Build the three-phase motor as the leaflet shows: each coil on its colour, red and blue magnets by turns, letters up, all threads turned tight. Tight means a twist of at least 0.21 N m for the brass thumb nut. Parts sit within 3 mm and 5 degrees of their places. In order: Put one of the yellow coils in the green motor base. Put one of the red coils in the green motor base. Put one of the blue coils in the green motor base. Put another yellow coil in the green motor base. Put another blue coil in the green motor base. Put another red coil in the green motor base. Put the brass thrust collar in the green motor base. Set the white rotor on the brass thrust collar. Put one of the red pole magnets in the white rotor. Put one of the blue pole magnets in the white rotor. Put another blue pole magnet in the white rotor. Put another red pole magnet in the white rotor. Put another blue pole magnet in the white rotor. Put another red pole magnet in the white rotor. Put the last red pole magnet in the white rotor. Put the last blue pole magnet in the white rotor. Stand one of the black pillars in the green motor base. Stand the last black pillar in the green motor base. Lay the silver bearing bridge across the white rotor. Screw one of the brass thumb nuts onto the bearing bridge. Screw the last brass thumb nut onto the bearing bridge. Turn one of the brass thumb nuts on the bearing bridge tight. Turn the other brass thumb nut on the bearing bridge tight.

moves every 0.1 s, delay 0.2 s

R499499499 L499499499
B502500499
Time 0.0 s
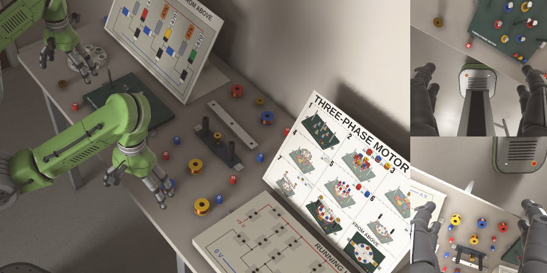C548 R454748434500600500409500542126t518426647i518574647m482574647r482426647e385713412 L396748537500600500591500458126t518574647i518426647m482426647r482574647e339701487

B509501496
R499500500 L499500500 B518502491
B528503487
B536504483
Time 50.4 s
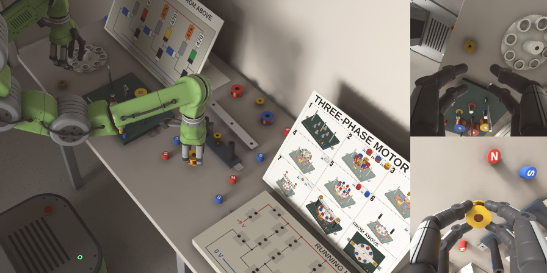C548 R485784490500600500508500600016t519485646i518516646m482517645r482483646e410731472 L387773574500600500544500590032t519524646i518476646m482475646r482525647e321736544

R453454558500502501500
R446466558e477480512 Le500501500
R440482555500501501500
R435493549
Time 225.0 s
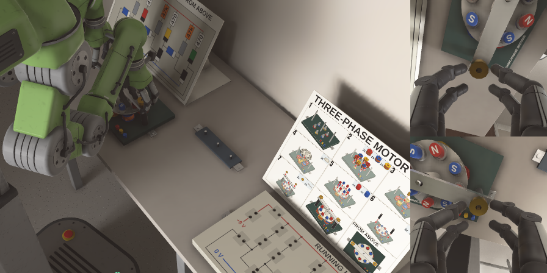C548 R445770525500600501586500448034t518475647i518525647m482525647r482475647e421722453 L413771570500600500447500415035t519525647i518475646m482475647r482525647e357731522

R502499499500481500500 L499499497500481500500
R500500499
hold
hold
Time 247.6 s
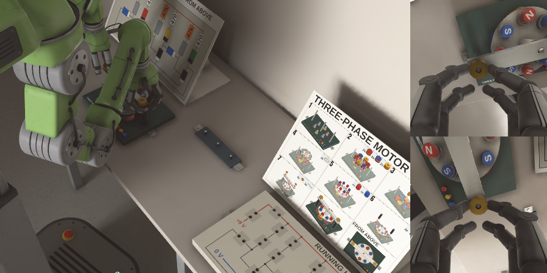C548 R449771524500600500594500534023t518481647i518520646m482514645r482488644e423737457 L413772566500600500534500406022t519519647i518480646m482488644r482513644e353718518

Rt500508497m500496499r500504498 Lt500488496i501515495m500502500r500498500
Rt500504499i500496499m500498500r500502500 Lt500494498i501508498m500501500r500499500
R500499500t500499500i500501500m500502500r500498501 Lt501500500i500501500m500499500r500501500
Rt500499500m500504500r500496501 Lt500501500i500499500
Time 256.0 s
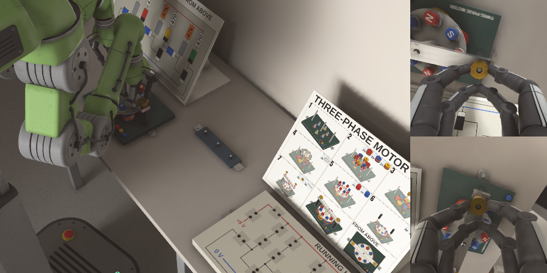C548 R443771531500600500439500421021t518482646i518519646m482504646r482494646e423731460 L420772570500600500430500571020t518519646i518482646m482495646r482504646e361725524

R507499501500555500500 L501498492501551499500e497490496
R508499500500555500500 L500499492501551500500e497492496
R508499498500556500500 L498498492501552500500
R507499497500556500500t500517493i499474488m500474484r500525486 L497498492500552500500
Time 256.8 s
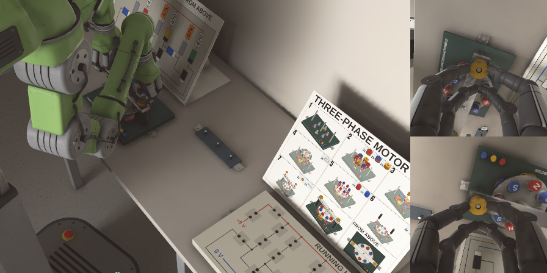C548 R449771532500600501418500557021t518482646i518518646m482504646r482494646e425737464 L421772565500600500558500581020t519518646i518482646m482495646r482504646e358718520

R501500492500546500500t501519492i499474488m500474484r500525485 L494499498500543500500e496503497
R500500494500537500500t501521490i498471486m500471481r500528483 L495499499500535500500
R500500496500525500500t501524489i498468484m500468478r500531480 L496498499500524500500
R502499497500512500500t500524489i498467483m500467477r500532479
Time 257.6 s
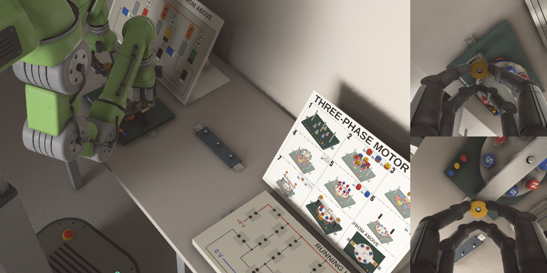C548 R450771528500600500509500600019t518482646i518518646m482503646r482494646e425737461 L417772563500600499600500498021t520519646i518482646m482495646r482504646e355717518

R503499496500515499500i498468483 L499499499501516500500i501535482e499503499
R503499495500522499500i498468483 L498499498500523500500i502535482
R504499494500525499500i498468483 L497499496500525500500t499477489i502533483
R504499494500520499500i498468484 L497499496500520500500i502532483e498501499
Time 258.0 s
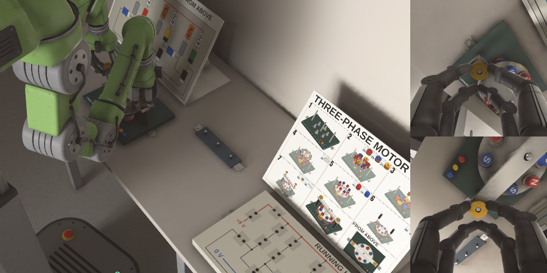C548 R450771528500600500514500599019t518482646i518518646m482503646r482494646e425737461 L416772564501600500600499492020t520519646i518482646m482495646r482504646e354718518

R504499496501511499500i498468483 Li502532483e499502499
R502500497i498468484 Li502532483
Ri498468484 L500499494499501500500i502532483
Ri498468484 Li502532483
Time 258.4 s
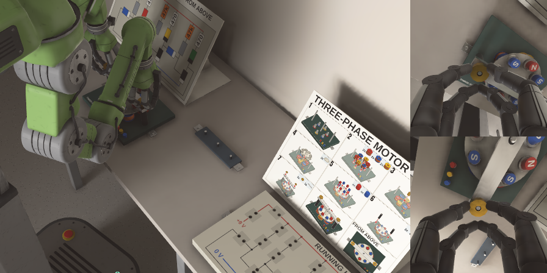C548 R450771527500600500543500590020t518481646i518518646m482503646r482494646e424737460 L415772565501600501593500463018t520518646i518484646m482495646r482504646e354718518

Ri498468484 Li503532483
R502500498500500500500t500513495i499483493m500482490r500518491 Lt499488495i501517493m500519490r500481490
Rt500499500i500499500m500499500r500501500 Lt500499500i500501500m500501500r500499500
Ri500501500m500501500r500499500 Lt500501500i500499500m500499500r500501500
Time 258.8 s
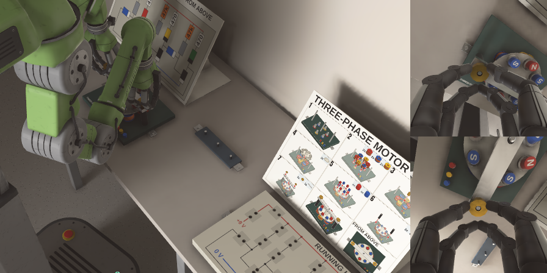C548 R450771527500600500543499590020t518481646i518518646m482503646r482494646e424737459 L415772565501600500593499463018t520518646i518484646m482495646r482504646e354718518

Rt500499500i500501500m500501500r500499500 Lt499502500i500499500m500499500r500501500
Rt500499500i500501500m500501499r500499499 L499500496500501500500t499502499i500500499m500499499r500501499
Rt500498500i500502500m500502500r500498500 Lt500502499i500500499m500498499r500502499
R500499499t500492500i500508500m500512500r500488500 Lt499508500i500494499m500488499r500512499
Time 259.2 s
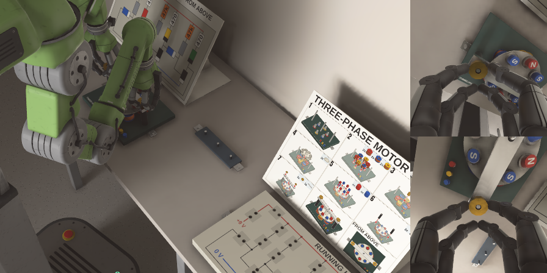C548 R451772527500600500544500590026t518479646i518521646m482506647r482491647e424737460 L416771563501600500593499462025t520520646i518479647m482492647r482507647e354718518

Ri500511500m500518500r500484500 Lt499509501i500492499m500482500r500519500
Rt500496500i500507500m500517500r500486500 Lt499506501i500492500
Rt500501500i500501500 Lt499500500i500498500
Ri500497500 Lt499497500i500502500
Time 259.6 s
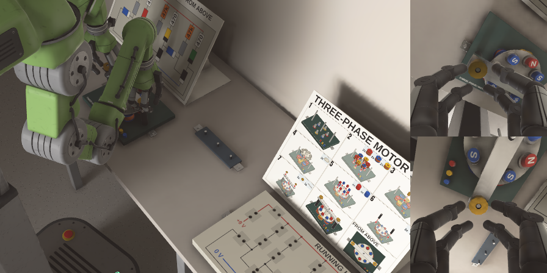C548 R451771526500600500544499590038t518473646i518527646m482515647r482483646e424737460 L416771563501600500592499462036t520527646i518475646m482483646r482516646e354718518

Ri500496500 Li500503500m500499500
R499497500m500501500r500499500 L499497499
R499491500 L499493499
R499480499499500500500 L499482500500500501500
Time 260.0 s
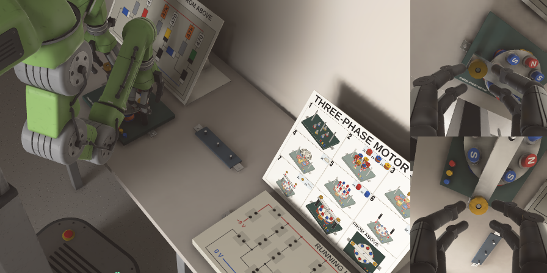C548 R451771526500600500543499590038t518474646i518527646m482525647r482475646e424737460 L416771563501600500592499462037t518526646i518473646m482474647r482526647e354718518

R500467499e500483501 L499467500e505493504
R500465499 L493461504
R499473499e501479502 L483466513e500493504
R499485499 L471479522
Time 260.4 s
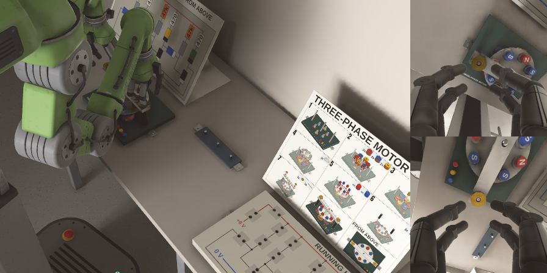C548 R451762527501600501543499590036t518474647i518526646m482526647r482474646e424730460 L415762564500600500592500462036t518526646i518474646m482474647r482526647e354716518

L463489530e494504506
L464497529e495506506
L475500520e497503504
L487499509e499499502
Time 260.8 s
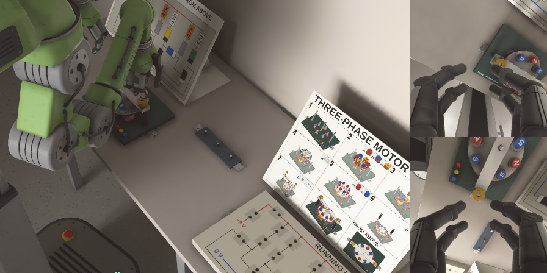C548 R451757526500600499543500590036t518474646i518526646m482526647r482474646e424722460 L403754573501600500592499462036t518526646i518474646m482474647r482526647e353714520

L495500502
hold
hold
hold
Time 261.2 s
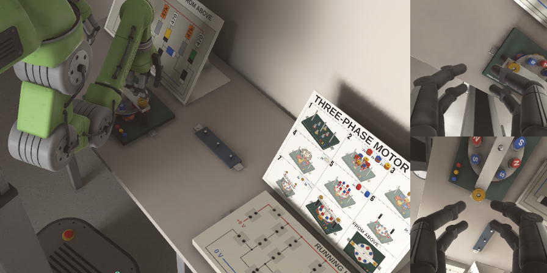C548 R451756527500600499543500590036t518474647i518526646m482526647r482474646e424722460 L398754577500600500592500462036t518526646i518474646m482474647r482526647e352715521

hold
hold
hold
hold
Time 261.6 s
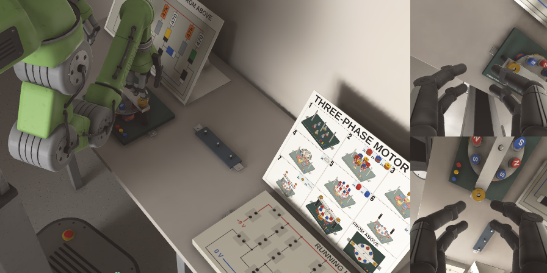C548 R451756527500600499543500590036t518474647i518526646m482526647r482474646e424722460 L398754577500600500592500462036t518526646i518474646m482474647r482526647e352715521

hold
hold
hold
hold
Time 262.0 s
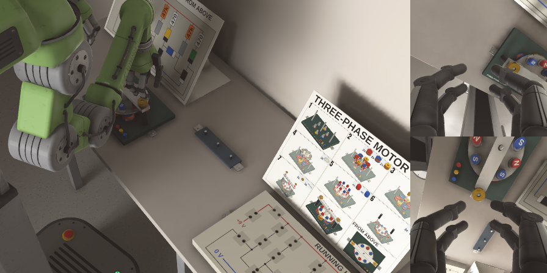C548 R451756526500600499543500590036t518474646i518526646m482526647r482474646e424722460 L398754577500600500592500462036t518526646i518474646m482474647r482526647e352715521

done
